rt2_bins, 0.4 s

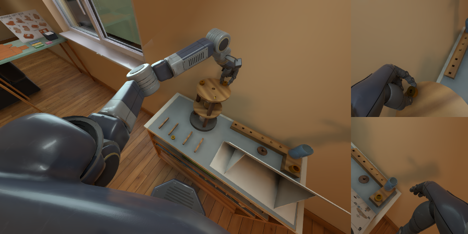R 392 -572 301, 0 0 -100, 100 0 0, 96, tips 15 -12 123, 21 106 124, 4 106 125, -13 107 122, -28 104 102. L 662 -16 326, 0 0 -100, -74 68 0, 4, tips 3 -33 124, 28 -59 126, 6 -45 69, -10 -42 62, -22 -41 56. Base. Head 23 55. Camera 100 26 723, 53 23 -82, 39 -92 0

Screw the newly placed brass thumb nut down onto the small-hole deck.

0 128 128 128 128 128 128 0 128 128 128 128 128 128 128 128 128 128 128 128 128 128 128 128 128 128 128 128 128 231 123 141 130 132 116 130 128 128 128 128 128 128 128 128 128 128 128 128 128 128
